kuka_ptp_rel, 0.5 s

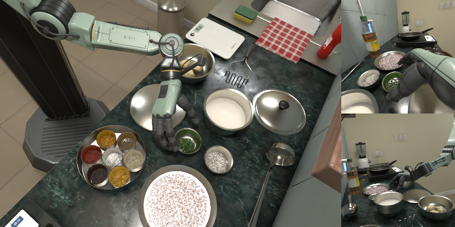R joints -73 34 54 -59 -82 138, 473 582 968, 55 39 -74, 68 -73 12, 105, tips 19 -6 149, 27 118 150, 5 118 150, -16 119 145. Torso joints 762. Camera 767 447 1610, -49 14 -86, 17 98 7

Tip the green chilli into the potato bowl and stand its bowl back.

PTP_REL {A1 1.00, A2 5.13, A3 -14.83, A4 -1.49, A5 5.54, A6 8.09}
